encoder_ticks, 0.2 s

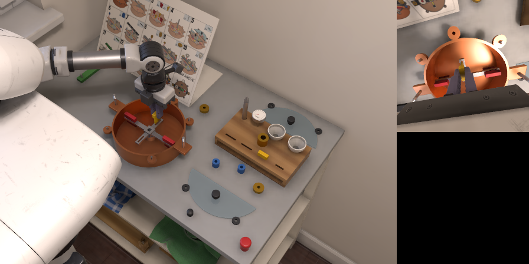R joints -76 91 95 121 92 86 136, 640 115 905, 0 0 -100, -1 -100 0, 11. Torso joints 675. Base. Camera 10 -496 1949, 49 36 -80, 59 -80 1
1181,3080,3125,3420,3091,3025,3594,11,675,0,0,2048

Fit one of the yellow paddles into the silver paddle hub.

1182,3071,3140,3418,3107,3016,3594,0,675,0,0,2048
